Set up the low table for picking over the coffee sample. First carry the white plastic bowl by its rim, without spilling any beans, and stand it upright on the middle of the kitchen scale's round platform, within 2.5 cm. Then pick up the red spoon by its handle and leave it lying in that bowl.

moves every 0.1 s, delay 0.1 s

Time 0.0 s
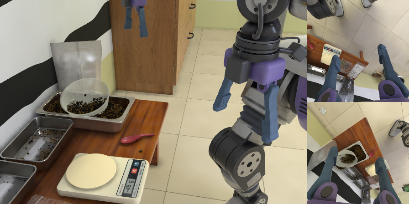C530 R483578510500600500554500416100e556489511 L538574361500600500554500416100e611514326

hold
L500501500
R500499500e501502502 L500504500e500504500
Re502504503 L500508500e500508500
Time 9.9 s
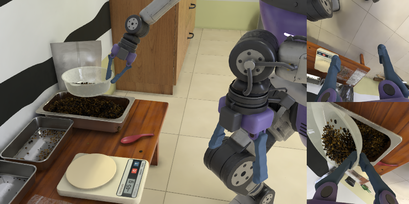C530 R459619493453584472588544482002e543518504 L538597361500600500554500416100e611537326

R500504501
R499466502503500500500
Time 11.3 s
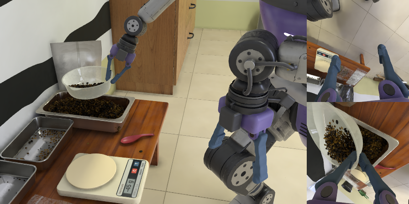C530 R458619494455587480589543486002e541515506 L538597361500600500554500416100e611537327

hold
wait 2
R502500491 L499500497
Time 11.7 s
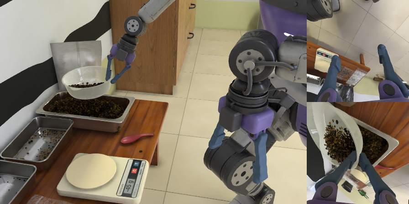C530 R458619494455587480589543486002e541515506 L538597361500600500554500416100e611537327

R503500480500501501500 L497500493
R505500469500502501500 L496500490
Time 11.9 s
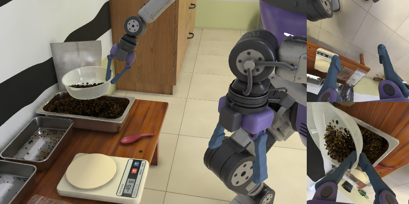C530 R459619493455587480589543486002e541515506 L538597360500600500554500416100e611537326

R507501459499502501500 L495500488
R508502454499502501500 L494500485
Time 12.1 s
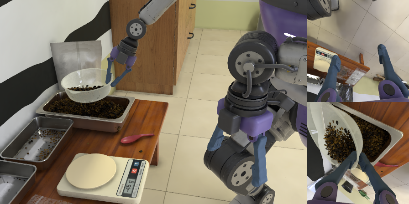C530 R460619487454587481589543485002e541515506 L537597358500600500554500416100e610537325

R508501453499503501500 L494500484
R507500453500503502500 L494500485
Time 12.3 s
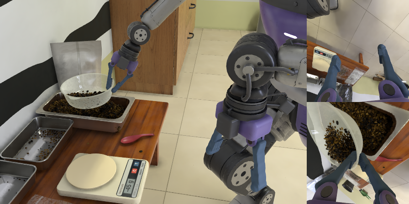C530 R461620476454587481588543483002e545519503 L536597355500600500554500416100e610536324

R507500453500502502500 L494500487
R507501454500502501500 L495500489
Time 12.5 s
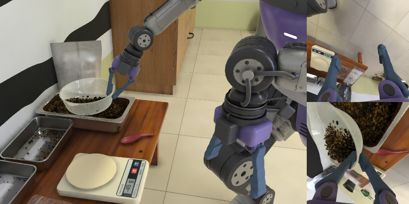C530 R463620469453587482588544481002e550525496 L535597352500600500554500416100e609536323

R508501454500502501500e518521463 L497500492
R508501453499503501500
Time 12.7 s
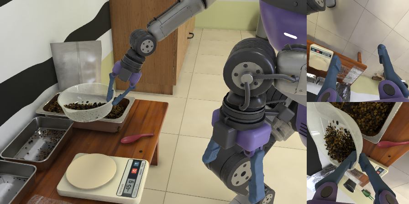C530 R465620456452586483587544479002e554530489 L533597349500600500554500416100e608535321

R508501453499503501500 L500500499
R507501453500502502500
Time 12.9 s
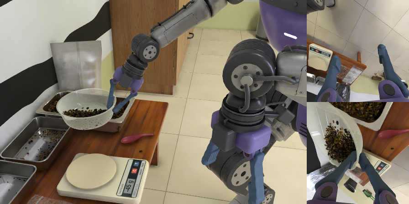C530 R466621446452586484587544477002e558534480 L533597348500600500554500416100e608535321

R508501453500502502500
R509501453500503501500 L500500500
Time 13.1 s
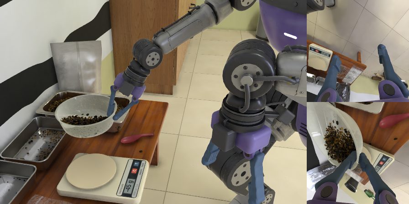C530 R468621435450586485586545475002e560537472 L533597348500600500554500416100e608535321

R508502453
R507506454499502501500
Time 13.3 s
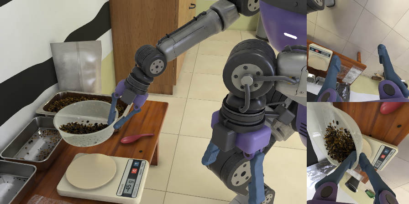C530 R470621425450585486585546473002e563539463 L533597348500600500554500416100e608535321

R507511458499502501500
R505520470500502501500
